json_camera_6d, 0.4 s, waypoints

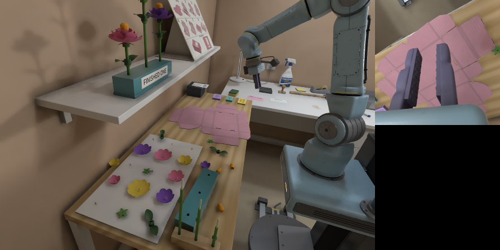R 310 -175 881, 26 92 29, -57 38 -73, 18. Base. Camera 535, 6 -87 -50
{"arm": {"position": [0.310, -0.175, 0.881], "rotation": [0.783, -0.025, -0.622, -0.567, 0.383, -0.729], "gripper": 0.018}, "base": [0.000, 0.000, 0.000]}

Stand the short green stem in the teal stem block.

{"arm": {"position": [0.245, -0.073, 0.790], "rotation": [0.523, -0.281, -0.805, -0.756, 0.283, -0.590], "gripper": 0.018}, "base": [0.000, 0.000, 0.000]}
